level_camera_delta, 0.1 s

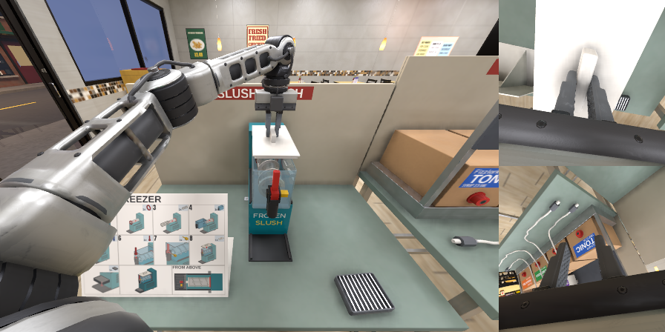R 483 140 -36, 22 70 68, -85 -20 49, 33. L 72 194 492, 0 100 1, 100 0 -1, 15. Base. Head 30 33. Camera 581, 0 54 84, 100 0 0

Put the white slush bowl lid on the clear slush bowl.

R500500500 L500502500500499500485 B500500500
